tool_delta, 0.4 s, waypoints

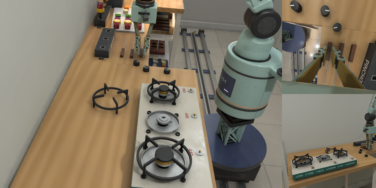R 53 706 1358, 1 100 0, -100 1 7, 15. Base. Camera 743, 4 59 81, 100 -7 0

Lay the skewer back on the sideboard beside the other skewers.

R500501504499500500495 B500500500
